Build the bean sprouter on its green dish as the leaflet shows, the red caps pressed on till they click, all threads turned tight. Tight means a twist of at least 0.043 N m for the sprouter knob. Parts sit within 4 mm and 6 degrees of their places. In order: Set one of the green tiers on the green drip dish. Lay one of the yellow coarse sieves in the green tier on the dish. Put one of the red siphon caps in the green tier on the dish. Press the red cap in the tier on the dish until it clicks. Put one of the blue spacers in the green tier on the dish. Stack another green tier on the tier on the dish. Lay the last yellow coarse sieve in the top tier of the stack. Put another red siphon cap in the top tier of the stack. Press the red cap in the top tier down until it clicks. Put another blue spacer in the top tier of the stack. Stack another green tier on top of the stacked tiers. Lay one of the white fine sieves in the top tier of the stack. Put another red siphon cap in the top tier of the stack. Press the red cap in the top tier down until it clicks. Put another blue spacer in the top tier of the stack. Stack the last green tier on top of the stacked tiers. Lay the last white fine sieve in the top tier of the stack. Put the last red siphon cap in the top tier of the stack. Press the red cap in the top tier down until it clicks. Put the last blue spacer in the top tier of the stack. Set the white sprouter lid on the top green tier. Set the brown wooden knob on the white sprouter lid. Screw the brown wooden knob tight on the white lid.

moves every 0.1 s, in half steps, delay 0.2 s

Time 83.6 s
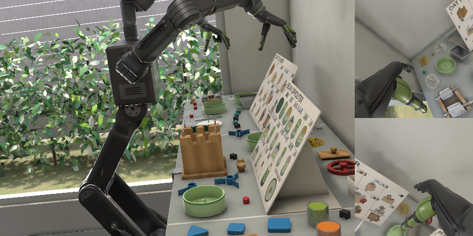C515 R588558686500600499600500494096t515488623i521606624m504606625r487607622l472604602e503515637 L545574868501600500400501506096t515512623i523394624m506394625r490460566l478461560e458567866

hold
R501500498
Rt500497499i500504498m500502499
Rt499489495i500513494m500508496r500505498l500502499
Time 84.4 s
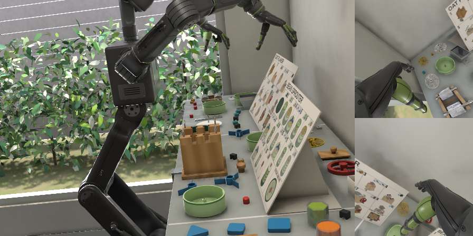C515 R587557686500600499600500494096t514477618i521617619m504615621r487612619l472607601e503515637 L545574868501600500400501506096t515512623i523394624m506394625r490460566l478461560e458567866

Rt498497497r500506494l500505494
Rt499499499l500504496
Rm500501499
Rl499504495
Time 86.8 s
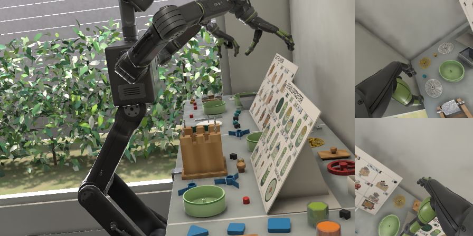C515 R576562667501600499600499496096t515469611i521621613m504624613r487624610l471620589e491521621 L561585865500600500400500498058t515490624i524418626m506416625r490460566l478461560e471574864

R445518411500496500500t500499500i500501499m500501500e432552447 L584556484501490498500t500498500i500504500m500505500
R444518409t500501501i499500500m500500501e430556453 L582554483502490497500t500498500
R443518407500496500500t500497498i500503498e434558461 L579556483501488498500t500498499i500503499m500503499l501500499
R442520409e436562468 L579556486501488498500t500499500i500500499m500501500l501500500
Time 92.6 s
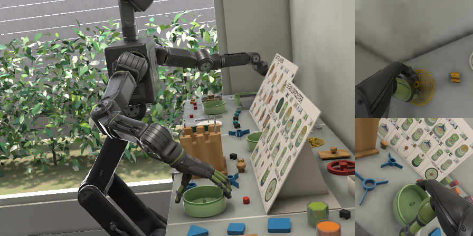C515 R502637549500600500599500512096t515476616i521614619m504614621r488614618l472611598e436585604 L615640859500600500404501471020t515472624i524436626m506438625r490460566l479461560e522582826

Rt500504502m500495502 Lt500495500i499507500m500505500
Rt500499499m500495501r500495501l500498501 Lt500500499i499501500m500506500
Rt500501500i500499500m500499500r500498500 L496502502t500493498i499503499m500502499l500500499
Rt500507502i500496501m500499500 L496488502t501487496i499505497m500503497r500500498l500500498
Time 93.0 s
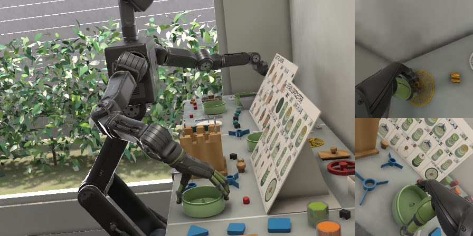C515 R501638549500600500599500512096t515481619i521612620m504608624r488607622l472603603e436585604 L616640859501600500404501471012t515469625i524442627m506444626r490460566l479461560e522582826

Rt499514504i500494502m500498500 L496470499t502482495i499507497m500504497r500500497l501500497
Rt499513504i500494503m500496501r500498501 L493450492500504500500t502486496r500500497
R496494502t499509503m500493502r500495501 L488440480500508500500r500500497l501499497
R497480500i499492503 L477444454498514499500r500500497
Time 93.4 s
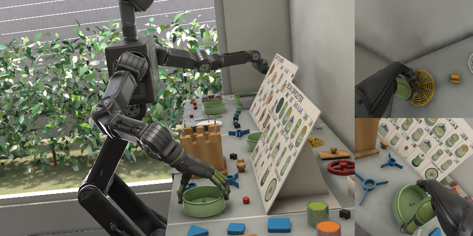C515 R502637549500600500599500512096t516485620i521611621m504610624r487607621l472603603e436585604 L615636859500600500404500471010t515467624i524441626m507444625r490460564l479461557e521583828

R499462504t498508502m501492501 L466452430497522500500t501486496i498508497m499506497r500500497l500500498
R505442516 L458456417499530502500t501485495r500500497l500500498
R508430532e482498504 L456454413499532502500l500500498e466516527
R516424551t496507501r501495501 L456454410499530502500r500499497l500499498e473508522
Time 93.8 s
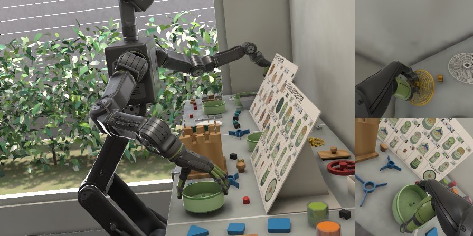C515 R502634549500600500599500512096t517485621i521610621m503609624r487606621l472603603e435584604 L611625850500600500402501481010t515468624i524441626m507444625r490460561l479461555e513589835

R521424567 L457454408497530500500
R525424575 L459456412497532500500
R525424578 L461456419499530502500i498509497r499499499l500499499
R525424578e497496500 L469464435499522502500
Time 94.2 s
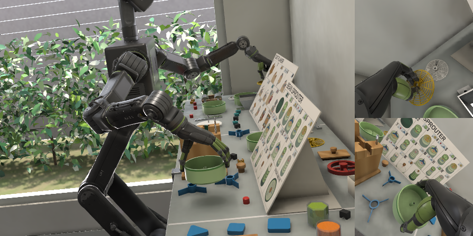C515 R506616561500600500599500512096t516485621i521611621m504610624r487606621l472603603e430584605 L601614827501600501400501508010t515467624i524441626m506444625r490459557l479460552e506592840

R524426577e505494496 L479476456497516500500
R527428579e511488493 L487488477r500498499l500499499
R527432582502500501500e515484491
R530438589t496506501r502494502e516480489
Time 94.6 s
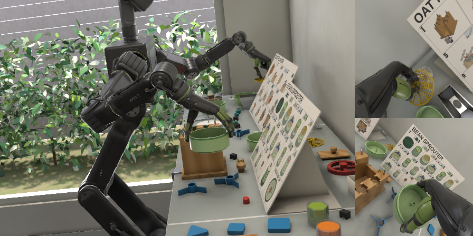C515 R512600578500600500599500512096t516485621i521611621m504610624r487606621l472603603e429583605 L595608814500600500403500523010t515467624i524441626m506444625r490459557l478459551e506592840

R532448593e519480489
R532460596 L499498502500502500500
R533468597
R534480600 L499498502500500500500
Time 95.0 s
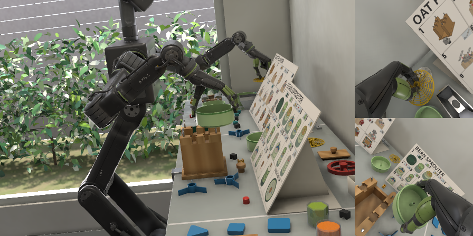C515 R520588597500600500599500512096t515485621i521610621m504609624r488606622l472603603e432579603 L595608814500600500403500523010t515467624i524441626m506444625r490457556l478458551e506592840

R534490603500500500500
R534500603e534464489
R535506601e541460489
R537512599
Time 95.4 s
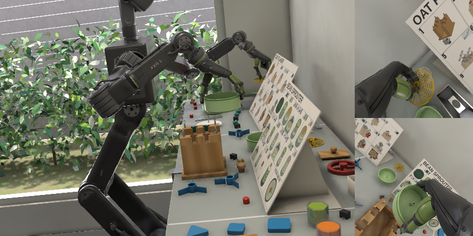C515 R528585620500600499599500512096t515485621i521610621m504609624r488606622l472603603e437571600 L595608814500600500403500523010t515467624i524441626m506444625r490457556l478458551e506592840

R535520598
R533528597
R532536596
R532542593e578438510
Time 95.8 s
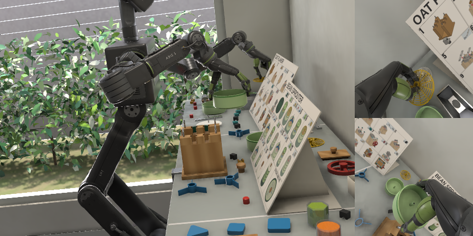C515 R535588639500600499599500512096t515485621i521610621m504609624r488606622l472603603e448560598 L595608814500600500403500523010t515467624i524441626m506444625r490457556l478458551e506592840

R532548589e588434520
R534550587e599444529
R532552586500502500500e607458538
R530552585t498505501m501491502e608470546
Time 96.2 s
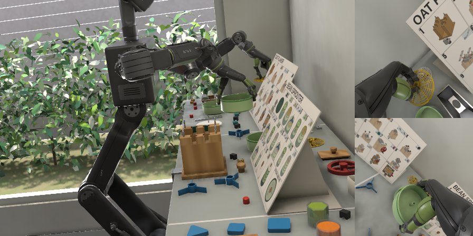C515 R543599662500600500599500512096t515485621i521610621m504609624r488606622l472603603e465547601 L595608814500600500403500523010t515467624i524441626m506444625r490457556l478458551e506592840

R528548578e600486550
R520536562e576496542
R514524541e553500533
R505512519501500498500
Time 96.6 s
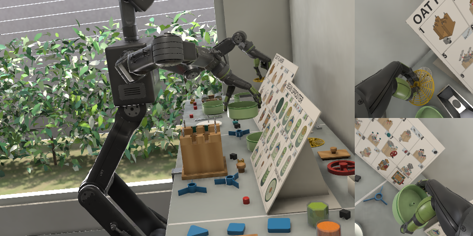C515 R550611680499600499599501512096t515484621i521610621m504609625r488606622l472603603e488540610 L595608814500600500403500523010t515467624i524441626m506444625r490457556l478458551e506592840

R499502504
R498496499501500498500
hold
hold
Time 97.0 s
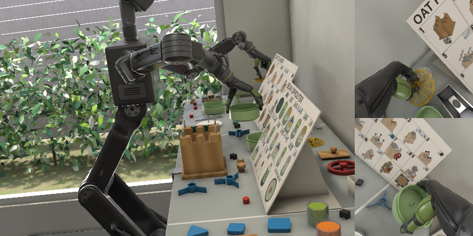C515 R551613684500600500599500512096t515484621i521610621m504609625r488605622l472603603e495540615 L595608814500600500403500523010t515467624i524441626m506444625r490457556l478458551e506592840

hold
R498498496
R498498493 L498496496
R498498496
hold
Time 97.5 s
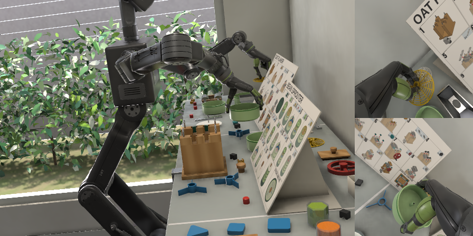C515 R552613684500600500599500512096t515484621i521610621m504609625r488605622l472603603e495540614 L595608814500600500403500523010t515467624i524441626m506444625r490457556l478458551e506592840

hold
B499500500
B493500500
B481500500
B467501500
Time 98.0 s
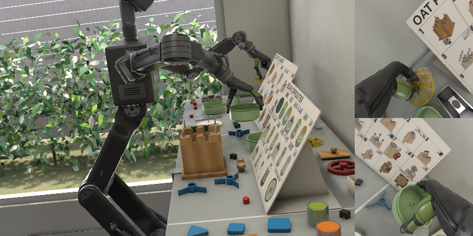C515 R552613683500600500599500512096t515484621i521610621m504609625r488605622l472603603e495540614 L595608814500600500403500523010t515467624i524441626m506444625r490457556l478458551e506592840

Lt500486496 B455501500
B446501501
B441501501
B441502500
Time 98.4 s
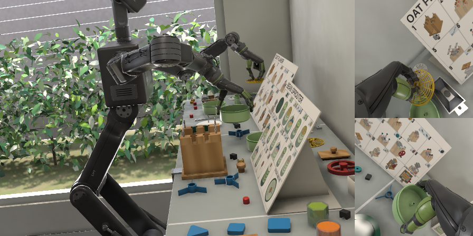C515 R539613684500600500599500512096t515484621i521610621m504609625r488605622l472603603e481540615 L582608815500600500403500523010t515467624i524441626m506444625r490457556l478458551e492592842

B444502500
B450501501
B459500501
Rt499507501i499494502m500493501 B472500500
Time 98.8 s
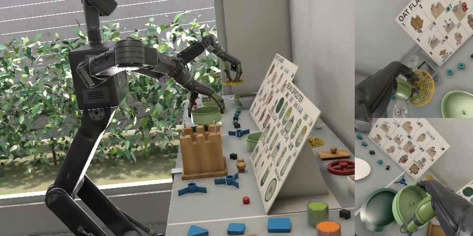C515 R512613687500600500599500512096t515484621i521610621m504609625r488605622l472603603e456540618 L555607817500600500403500523010t514467624i524442626m506444625r490457556l478458551e467592843

B486501500
hold
hold
Lt502486495
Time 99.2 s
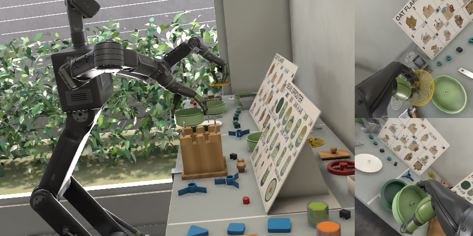C515 R499613688500600500599500512096t516484620i521610621m504609625r488605622l472603603e443540619 L542607818501600500403501523010t514467624i524442626m506444625r490457556l478458551e454592844

hold
hold
hold
Rt496506502
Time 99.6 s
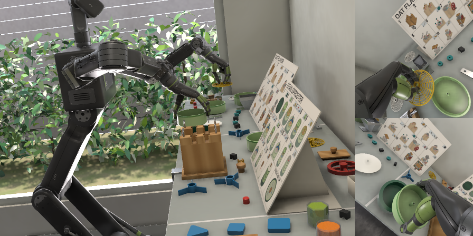C515 R501614688499600500599501512096t516484620i521610621m504609625r488605622l472603603e444540619 L544609819500600500403500523010t514467624i524442626m506444625r490457556l478458551e454592844

hold
hold
R502498501
R507500513500494500500
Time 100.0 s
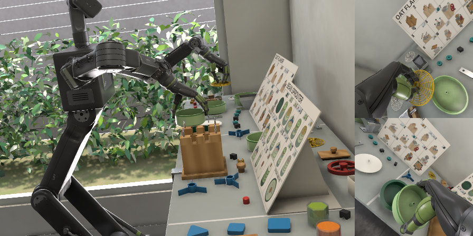C515 R500613688500600500599500512096t515483620i521610622m504608625r488605622l472603603e443540619 L542608819500600500403500523010t515467624i524442626m506444625r490457556l478458551e454592844

R518504526500488500500
R528508539500484500500
R533508546500482500500
R529506538501484498500
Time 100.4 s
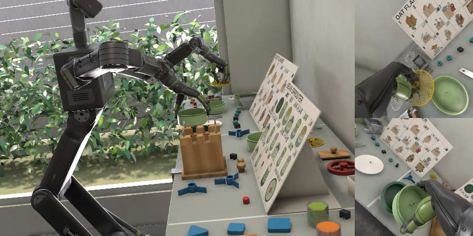C515 R502614691500600500599500517096t515483621i521610621m504609625r488605622l472603603e446540621 L543608819500600500403500523010t515467624i524442626m506444625r490457556l478458551e454592844

R519504525501488498500
R507500511
hold
R496498499
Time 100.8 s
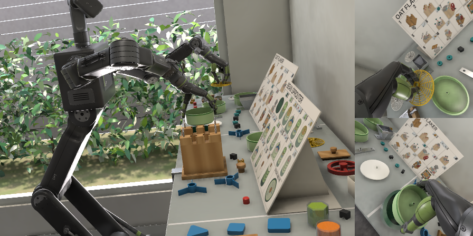C515 R509616699500600500596500528096t515483621i521610621m504609625r488605622l472603603e453541627 L543608819500600500403500523010t515467624i524442626m506444625r490457556l478458551e454592844

Rt499507501m501492501r501495501
R498498499
hold
hold
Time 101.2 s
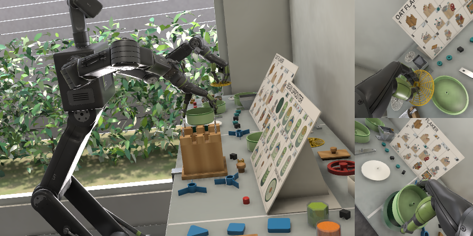C515 R509616700500600500596500528096t515484621i521610621m504609625r488605622l472603603e454541627 L543608819500600500403500523010t515467624i524442626m506444625r490457556l478458551e454592845

hold
R492512501e505502504
R488526503
R490532503t496507501
R494530501
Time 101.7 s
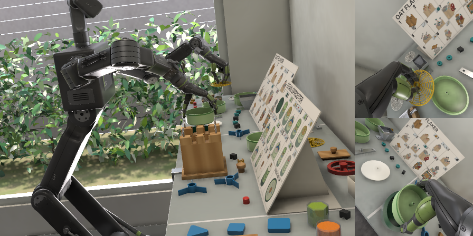C515 R509617700500600500596500528096t516484620i521610621m504608625r488605622l472603603e454541627 L543608819500600500403500523010t515467624i524442626m506444625r490457556l478458551e454592845

R498522499
R498516499
R498514499
R498512499
